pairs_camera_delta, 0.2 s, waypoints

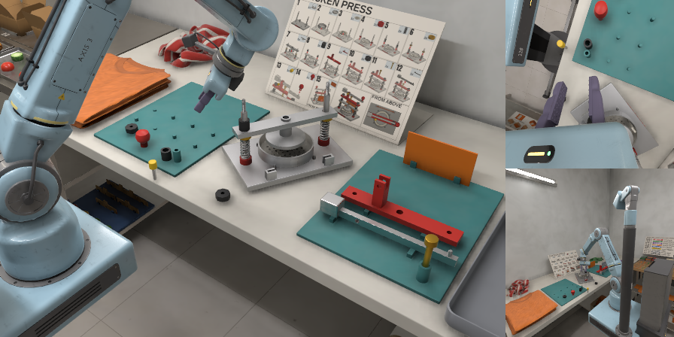R -106 -155 1159, -56 63 54, 11 -59 80, 36. Base. Camera 1580, -2 -81 -59

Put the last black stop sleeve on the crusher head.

position x=-42 y=+29 z=+34 rotation rx=-0.1 ry=-4.4 rz=-3.2
